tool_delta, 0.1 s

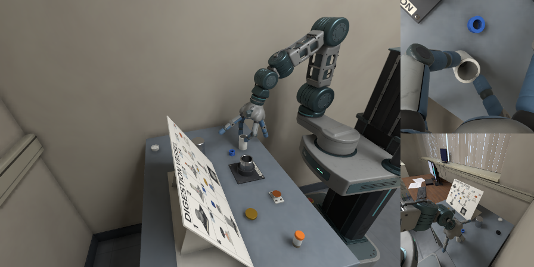R 161 502 731, -30 95 -9, -28 0 96, 32, tips 0 -25 157, 118 0 143, 0 26 157, -118 0 143. Base. Camera 572, -4 54 84, 100 7 0

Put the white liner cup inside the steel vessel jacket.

R500500500500500500485t500509496i493500505m500484493r507500505
